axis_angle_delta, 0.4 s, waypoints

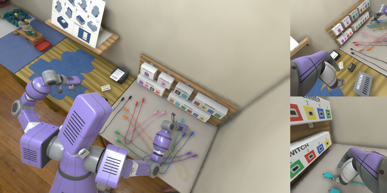R 537 -552 51, 61 -11 -78, -18 -98 0, 15, tips 15 26 124, 15 68 125, 6 44 74, -10 40 66. L 459 219 263, 0 -1 -100, -82 57 0, 15, tips 15 -25 124, 15 -68 125, 6 -43 75, -10 -40 67. Base. Camera -33 -281 1251, 51 5 -86, 27 -96 10

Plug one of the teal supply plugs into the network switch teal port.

right position: 3.9 -0.4 -3.8; rotation: 0.33 0.83 0.44 0.8; gripper: 1.5; thumb: 0.0 0.0 0.0; index: 0.1 0.0 0.1; middle: 0.0 0.0 0.0; ring: 0.0 0.0 0.0
left position: 0.0 0.0 0.0; gripper: 1.6; thumb: 0.0 0.1 0.0; index: 0.1 0.0 0.0; middle: 0.0 0.0 0.0; ring: 0.0 0.0 0.0
